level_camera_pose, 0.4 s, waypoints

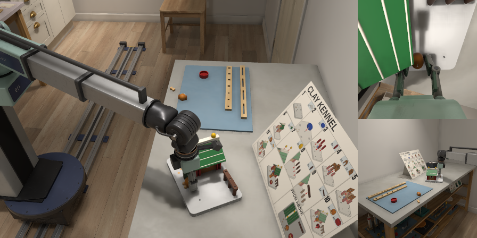R 4 792 616, 6 100 2, 35 0 -94, 38. Camera 826, -3 66 75, 100 4 0
R501698404506600502535500406038

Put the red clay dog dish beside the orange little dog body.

R502668406506600502535500406056
